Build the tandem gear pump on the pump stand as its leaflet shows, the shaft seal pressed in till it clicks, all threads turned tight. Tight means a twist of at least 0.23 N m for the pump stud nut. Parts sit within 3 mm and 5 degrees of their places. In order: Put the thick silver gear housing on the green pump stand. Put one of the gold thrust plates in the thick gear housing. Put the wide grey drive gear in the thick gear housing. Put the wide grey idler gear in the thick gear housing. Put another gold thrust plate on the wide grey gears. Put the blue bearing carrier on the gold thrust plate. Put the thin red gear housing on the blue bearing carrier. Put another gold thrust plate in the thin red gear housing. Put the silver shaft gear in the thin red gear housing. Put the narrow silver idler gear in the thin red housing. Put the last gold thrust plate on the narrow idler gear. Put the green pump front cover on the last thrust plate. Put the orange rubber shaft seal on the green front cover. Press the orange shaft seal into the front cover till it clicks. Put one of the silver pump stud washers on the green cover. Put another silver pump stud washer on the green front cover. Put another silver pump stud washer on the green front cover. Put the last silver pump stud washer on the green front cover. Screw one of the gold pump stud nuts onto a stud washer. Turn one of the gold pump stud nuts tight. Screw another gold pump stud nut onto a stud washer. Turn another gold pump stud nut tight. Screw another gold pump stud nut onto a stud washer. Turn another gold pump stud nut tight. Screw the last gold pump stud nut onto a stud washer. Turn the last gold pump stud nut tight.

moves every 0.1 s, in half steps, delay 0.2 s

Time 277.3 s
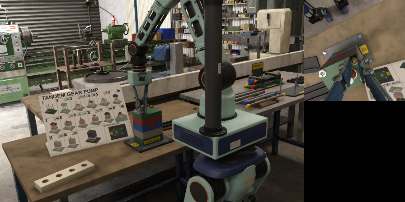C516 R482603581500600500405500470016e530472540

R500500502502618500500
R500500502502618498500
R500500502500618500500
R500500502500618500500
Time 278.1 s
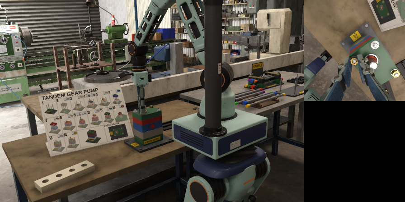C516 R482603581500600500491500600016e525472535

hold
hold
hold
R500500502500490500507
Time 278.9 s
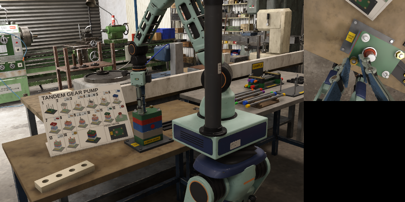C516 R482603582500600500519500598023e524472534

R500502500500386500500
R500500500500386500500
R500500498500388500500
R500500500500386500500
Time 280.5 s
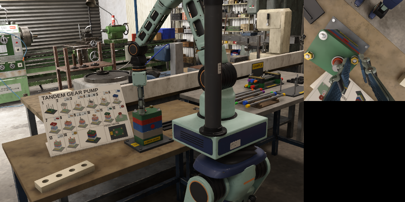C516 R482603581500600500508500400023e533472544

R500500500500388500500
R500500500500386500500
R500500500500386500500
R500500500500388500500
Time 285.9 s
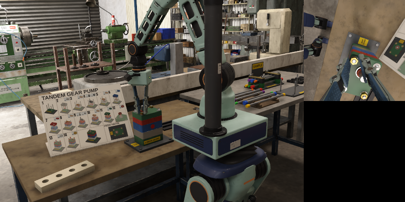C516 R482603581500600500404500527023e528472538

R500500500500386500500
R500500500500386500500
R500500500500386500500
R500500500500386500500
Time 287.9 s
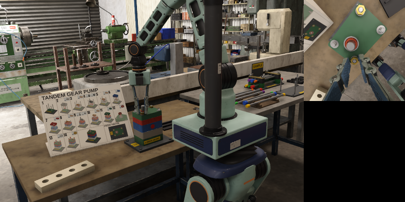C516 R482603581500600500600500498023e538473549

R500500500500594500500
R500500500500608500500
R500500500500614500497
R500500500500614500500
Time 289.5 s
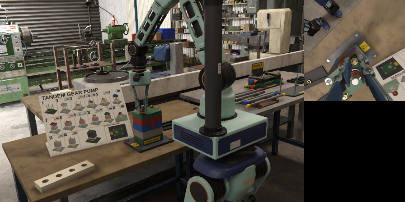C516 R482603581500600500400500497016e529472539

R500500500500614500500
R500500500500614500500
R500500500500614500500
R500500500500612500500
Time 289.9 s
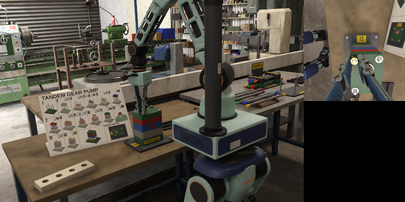C516 R482603581500600500433500574016e527472537

R500500500500612500500
R500500500500616500500e481504478
R500500500500606498500
R500500500500566498500
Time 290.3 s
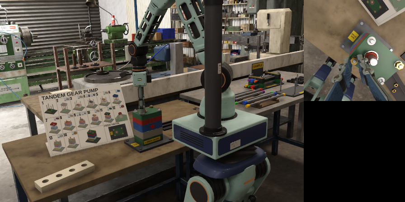C516 R482603581500600500511500599016e525472534

R500500500502524500500
hold
hold
R500498500500490500507
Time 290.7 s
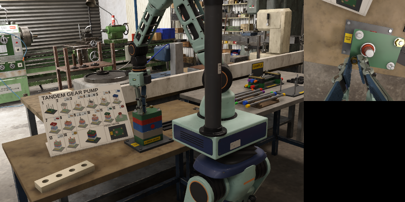C516 R482603581500600500550500587016e522473531

R500496500500474500500
R500496500500438500500
R500498500500404500500
R500500502500388498500
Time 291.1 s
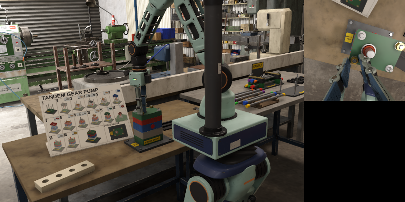C516 R482603581500600500537500593023e523473531

R500500500500386498500
R500500500498388500500
R502500500498386500500
R500500500500386500500
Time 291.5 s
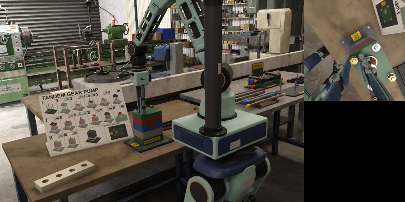C516 R482603581500600501457500590023e525472534

R500500498500384500500
R500500500498388500500
R500500502498386500500
R500500500500388500500
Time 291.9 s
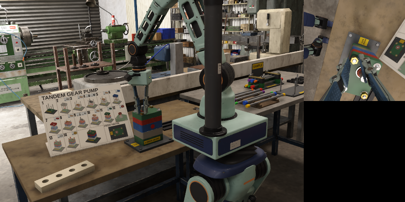C516 R482603581500600500403500525023e528472537

R500500498500388500500
R500500500500386500500
R500500502500388500500
R500500500498384500500
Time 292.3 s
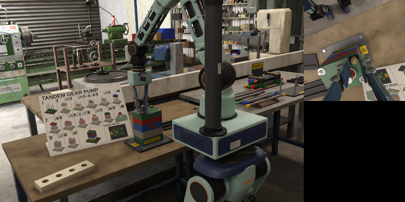C516 R482603581500600500417500444023e530472540

R500500500498384500500
R500500500500386500500
R500500500500386500500
R500500500500388500500
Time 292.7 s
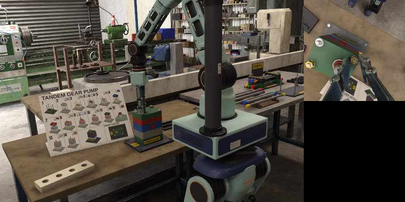C516 R482603581500600500489500401023e532472543

R500500500500386500500
R500500500500386500500
R500500500500386500500
R500502500500388500500
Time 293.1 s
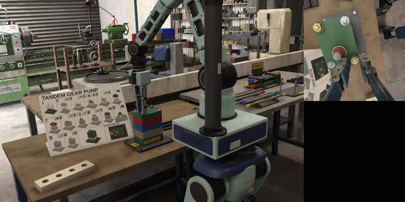C516 R482603581500600500568500427023e534472545

R500502498498396500500
R500502500498432500500
hold
hold
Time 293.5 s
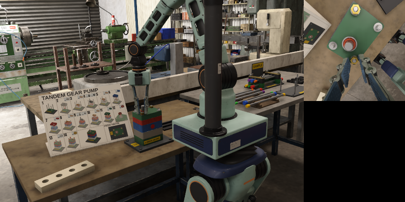C516 R482603581500600500600500496023e537473548

hold
R502500500502510500489
R502500500502526500500
R500500498500558500500
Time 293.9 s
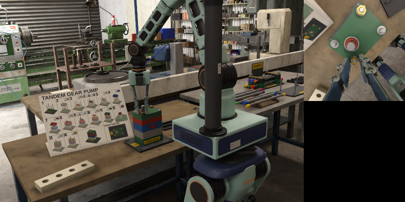C516 R482603581500600500600500500023e537473549

R500500498500590500500
R500500498500606500500
R500500498500608500494
R500500500500610500500
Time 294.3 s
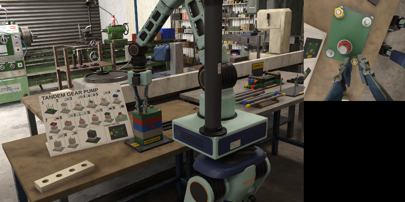C516 R482603581500600501587500451016e536472547

R500500500500608500500
R498500500500608500500
R498500500500606500500
R498500500500608500500
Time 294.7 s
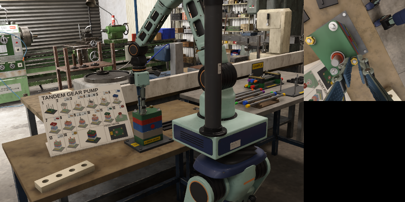C516 R482603581500600500524500403016e534472544

R500500500500608500500
R500500500500608500500
R500500502500610500500
R500500502502610500500
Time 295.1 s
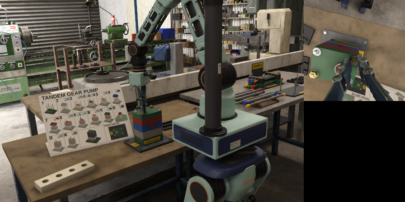C516 R482603581500600500446500416016e531472542

R500500502502604500500
R500500502500580500500
R500500502500560500500
R500500502502550500500
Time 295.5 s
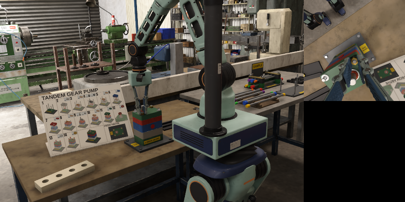C516 R482603581500600500402500479016e529472540

R500500502502548500500
R502500502500548500500
R502500502500548500500
R502500502500548500500
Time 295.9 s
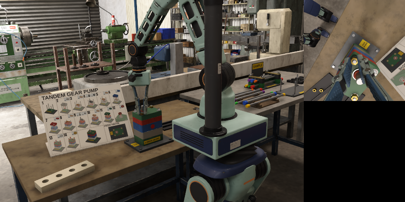C516 R482603581500600500401500517016e528472538

R502500502500546500500
R502500502502534500500
R500500500500496500500
hold
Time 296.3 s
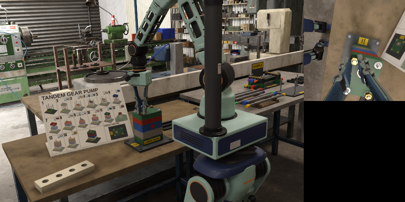C516 R482603581500600500412500548016e527472537

hold
hold
hold
R500500500500508500500
R500500500500518500500
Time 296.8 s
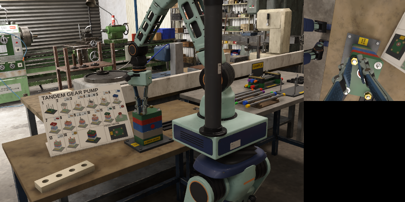C516 R482603581500600500411500545016e527472538

R500500500500518500500
R500500500500514500500
hold
hold
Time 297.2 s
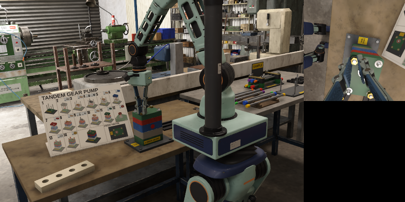C516 R482603581500600500414500552016e527472537

R500500500500502500510
R500500500500502500508
hold
hold
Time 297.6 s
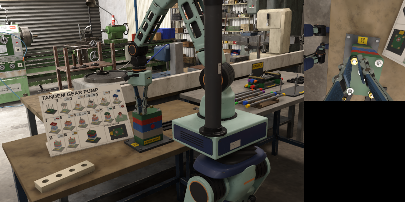C516 R482603581500600500416500554017e527472537

R500498500
R500486500
R502470500
R511450504500492500500
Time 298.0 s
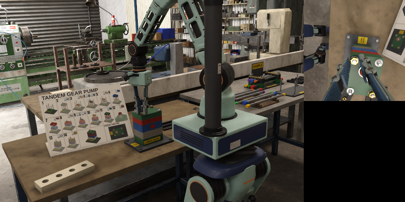C516 R482603581500600500416500555024e527472537

R521438510500484500500
R528454513500480500500
R528480515500478498500
R522494512498480498500
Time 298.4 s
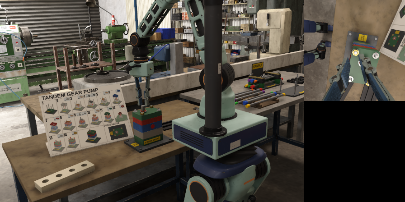C516 R485592582499600500412499548024e534469534

R521500510498482500500
R536502516500472500500
R553506524500460500500
R569514533500446500500
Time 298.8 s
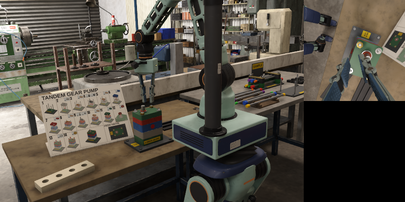C516 R490591585500600499406500533024e538468533

R580522541500436500500
R584530541500434500500
R583538539500434498500
R581546539502436498500
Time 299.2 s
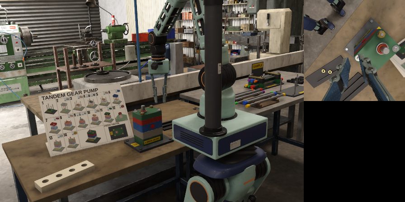C516 R506594593499600499400499492024e541468535

R581552539502436500500
R579552538500438500500
R581554539500436498500
R579554538502436498500
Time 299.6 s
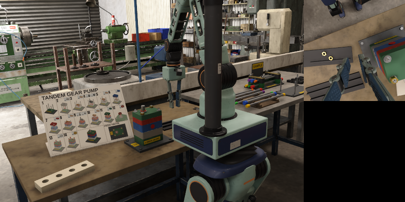C516 R524604601499600499415499447024e542470543

R577552536502436500500
R577552536502438500500
R577558536502440500500
R560566529502452498500
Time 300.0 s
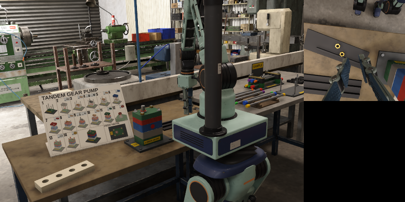C516 R541616609500600499449499414024e544474556

R541572519502466498500
R521558510500482498500
R508538503500494500500
R500518500
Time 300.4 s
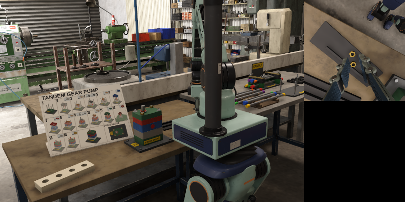C516 R553631614500600499479499402024e551482572

R500506500
hold
hold
R500510502500500500504
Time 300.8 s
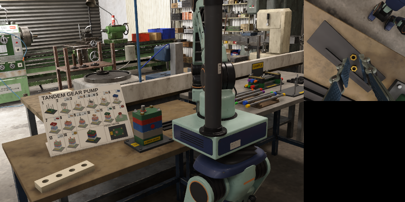C516 R553634615500600500480500402024e552486576

R498520502
R497532504
R497536504
R500532502
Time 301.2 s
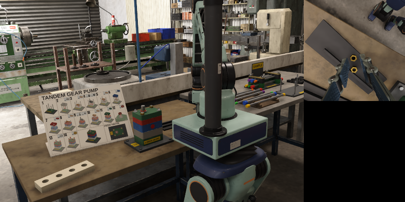C516 R553637615500600500480500402028e552487578

R500522502502500500500
R500512500
hold
hold
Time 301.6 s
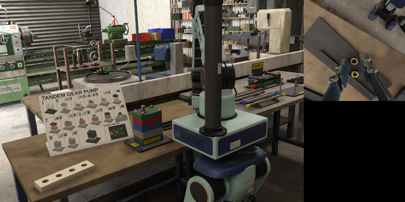C516 R552643615500600500480500402028e552492583

R500500500500500500485
hold
hold
hold
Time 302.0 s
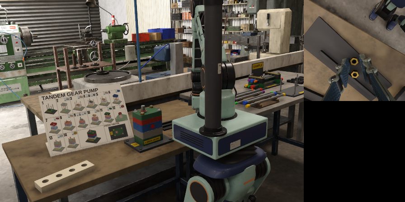C516 R552644615500600500480500402022e552492583

hold
R500500500500500500496
R500498500
R500488500
R498470498
R496444497500498500500
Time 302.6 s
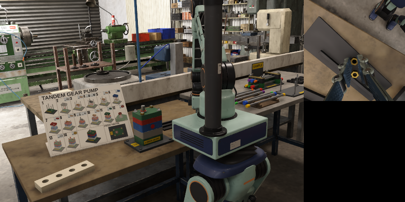C516 R552643615500600500480500402016e552492583

R492420497500492500500
R475410492500476500500
R456412486498460500500
R439424479498448498500
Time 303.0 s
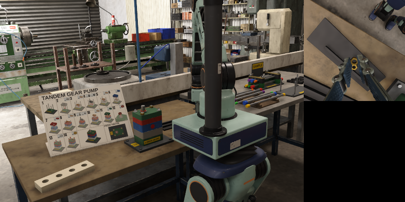C516 R552632615500600501482501402016e552484574

R427438477498438500500
R425446477498434500500
R427450477498436500500
R423448476500434500500
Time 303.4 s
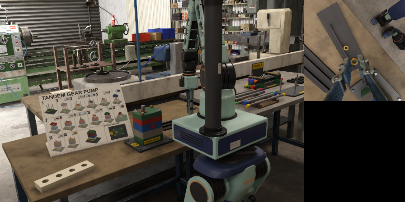C516 R539615611500600501519501402016e550475559

R423448474500434502500
R425446475498434502500
R425448477498436500500
R425452477498436500500
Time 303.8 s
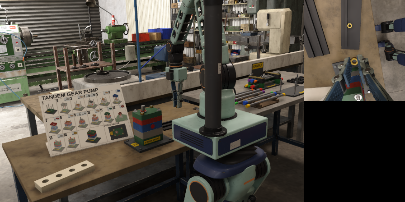C516 R523604606501600501564500423016e549471549

R425454475498434502500
R423458476500432502500
R423468474500432500500
R421476474498432500500
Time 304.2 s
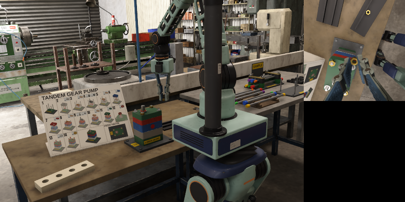C516 R507593600501600500593500463016e547469544

R419482476498432502500
R423490476500434502500
R429500477500438502500
R440520481500450500500e471514525
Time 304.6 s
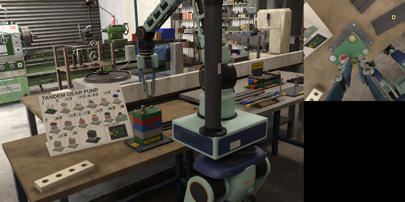C516 R489587595501600500599499515016e544470545

R458540486500462500500e471516527
R475542492500478502500
R490532496500492502500
R500516500
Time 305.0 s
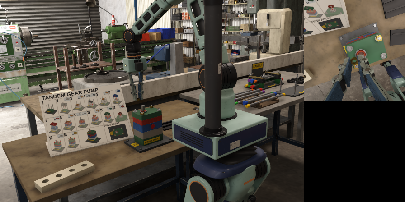C516 R476591591501600500586499551016e538473551

hold
hold
R500500500
R498500502
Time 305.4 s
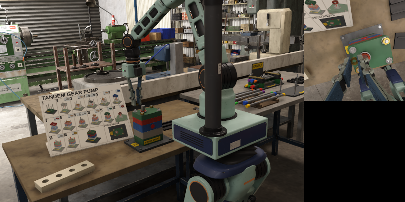C516 R475595590500600500584500554016e537474553

R492502511
R489506518
R489516516
R494522509
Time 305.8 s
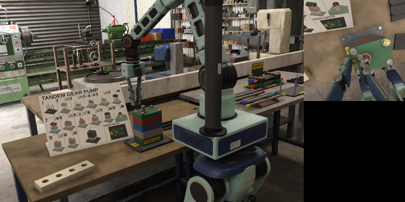C516 R474595592500600500584500554016e536475554

R497524504
R500522500
R500514500
hold
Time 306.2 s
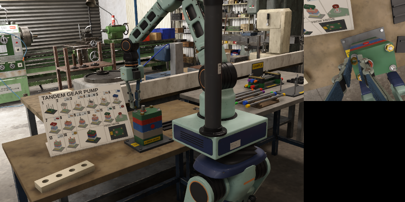C516 R473600594501600500584500554016e534477558

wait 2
R500500500
R500502500
R500504500
R500506500
R500506500
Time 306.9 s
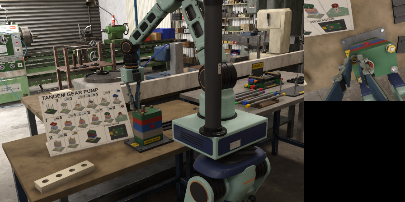C516 R473601594500600500584500554016e533478559

R500504500
R500502500
hold
hold
